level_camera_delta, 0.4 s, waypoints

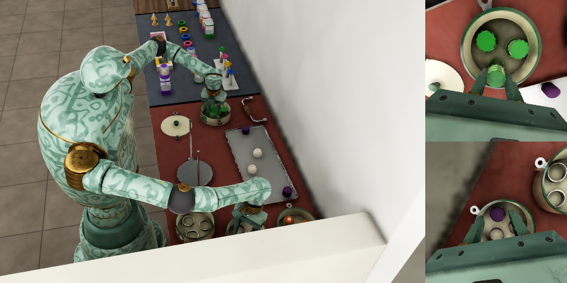R 130 1272 784, -19 94 -28, -82 0 58, 53. L 24 1291 1481, 0 100 2, 95 0 -31, 37. Base. Camera 2134, 1 71 70, 100 -2 0

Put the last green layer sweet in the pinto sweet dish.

R500500500 L500516500500500500499 B500500500
